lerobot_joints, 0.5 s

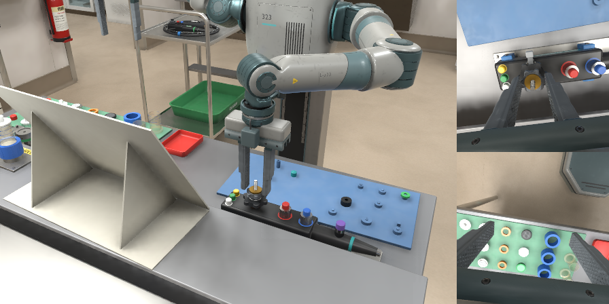R joints 23 114 -3 123 -60 95 -151, 344 -496 1131, 0 0 -100, 0 100 0, 128. L joints 93 24 -87 69 91 -95 44, 739 169 969, 0 0 -100, 2 100 0, 41. Torso joints 661. Base. Camera 1447 462 1520, -76 -39 -52, -45 89 -1
{"right_j1.pos": 22.6, "right_j2.pos": 113.9, "right_j3.pos": -2.8, "right_j4.pos": 123.1, "right_j5.pos": -59.9, "right_j6.pos": 94.6, "right_j7.pos": -151.0, "right_grip.pos": 100, "left_j1.pos": 93.1, "left_j2.pos": 24.0, "left_j3.pos": -86.8, "left_j4.pos": 68.7, "left_j5.pos": 91.0, "left_j6.pos": -94.9, "left_j7.pos": 43.8, "left_grip.pos": 32, "t1.pos": 660.6, "forward.pos": 0.0, "left.pos": 0.0, "turn_left.pos": 0.0}

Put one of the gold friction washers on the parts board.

{"right_j1.pos": 22.6, "right_j2.pos": 113.9, "right_j3.pos": -2.8, "right_j4.pos": 123.1, "right_j5.pos": -59.9, "right_j6.pos": 94.6, "right_j7.pos": -151.0, "right_grip.pos": 100, "left_j1.pos": 93.4, "left_j2.pos": 23.9, "left_j3.pos": -86.7, "left_j4.pos": 68.4, "left_j5.pos": 91.2, "left_j6.pos": -95.4, "left_j7.pos": 43.7, "left_grip.pos": 1, "t1.pos": 660.6, "forward.pos": -0.1, "left.pos": 0.1, "turn_left.pos": 0.0}
